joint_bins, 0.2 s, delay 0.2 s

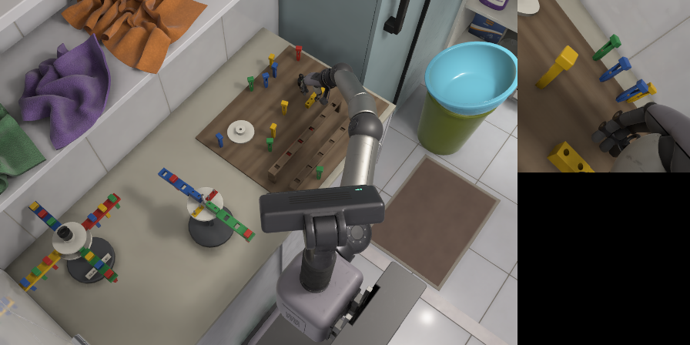R joints 123 64 5 47 -2 -40 -64, 487 -591 835, 1 -1 -100, 100 0 1, 31, tips 13 17 104, 20 61 106, 6 61 105, -8 34 55. Torso joints 701. Base. Camera -106 313 2282, 33 -34 -88, -77 -64 -4

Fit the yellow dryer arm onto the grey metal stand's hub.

128 128 128 128 128 128 128 90 128 127 128 128 129 127 128 128 128 128 128 128 128 128 128 128
